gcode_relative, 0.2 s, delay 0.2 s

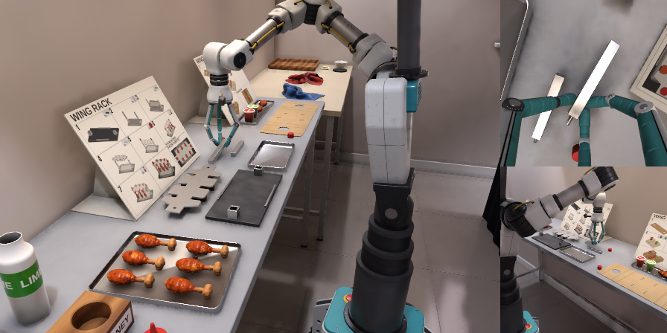R 585 -60 889, 0 0 -100, 100 8 0, 12, tips 0 -18 200, 8 6 198, -7 6 198. Base. Camera -52 1040 1399, 39 -81 -43, -90 -43 0

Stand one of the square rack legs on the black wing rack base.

G91 G1 X-1.6 Y16.8 Z19.0 A0.0 B0.0 C0.0 S0.0
M100 (index) -6.4 3.9 -2.5
M100 (middle) 7.6 2.7 -2.1
